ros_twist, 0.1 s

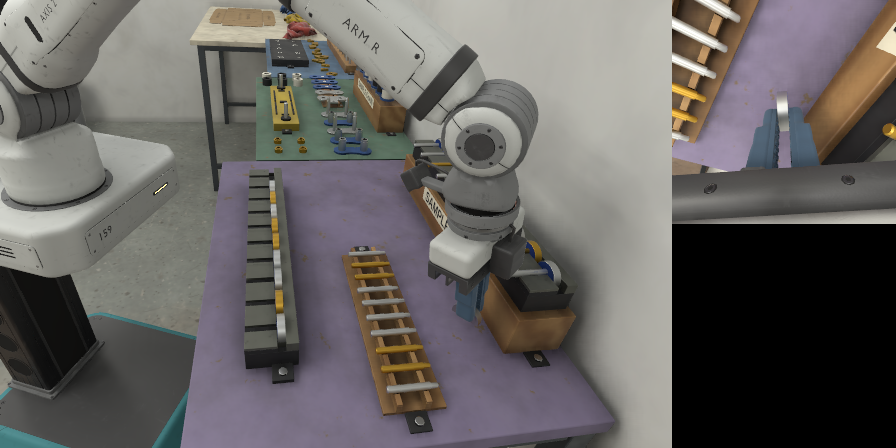R 744 -108 56, 17 6 -98, 51 85 14, 9. Camera 653 -493 404, -17 81 -57, 97 25 7

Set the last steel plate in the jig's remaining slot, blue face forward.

twist: {linear: {x: -0.159, y: 0.117, z: 0.073}, angular: {x: 0.01, y: 0.09, z: 1.27}}
gripper: {position: 0.000}
